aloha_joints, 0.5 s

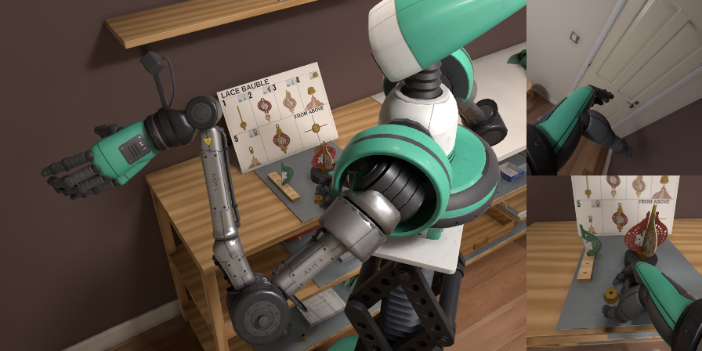R joints -42 33 -7 113 -35 -36 128, 301 -311 824, 50 31 -81, 54 -84 0, 29, tips 15 16 125, 15 77 125, 6 44 74, -10 40 66, -21 39 60. L joints 43 45 5 127 12 -105 112, 479 411 1441, 95 -9 -31, -6 -99 10, 96, tips 15 12 123, 21 -106 124, 4 -106 125, -13 -107 122, -28 -104 102. Torso joints 414. Base. Camera -84 892 1875, 35 -72 -60, -92 -39 -6
[0.745, 0.788, 0.086, 2.217, 0.211, -1.834, 1.959, 1.00, 0.015, 0.012, 0.123, 0.021, -0.106, 0.124, 0.004, -0.106, 0.125, -0.013, -0.107, 0.122, -0.028, -0.104, 0.102, -0.738, 0.580, -0.125, 1.971, -0.614, -0.633, 2.236, 0.30, 0.015, 0.016, 0.125, 0.015, 0.077, 0.125, 0.006, 0.044, 0.074, -0.010, 0.040, 0.066, -0.021, 0.039, 0.060, 0.414, 0.000, 0.000, 0.000]

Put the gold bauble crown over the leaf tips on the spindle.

[0.747, 0.788, 0.083, 2.215, 0.210, -1.833, 1.960, 1.00, 0.015, 0.012, 0.123, 0.021, -0.106, 0.124, 0.004, -0.106, 0.125, -0.013, -0.107, 0.122, -0.028, -0.104, 0.102, -0.729, 0.576, -0.128, 1.958, -0.616, -0.628, 2.235, 0.30, 0.013, 0.016, 0.124, 0.015, 0.077, 0.125, 0.006, 0.044, 0.074, -0.010, 0.040, 0.066, -0.021, 0.039, 0.060, 0.414, 0.000, 0.000, 0.000]
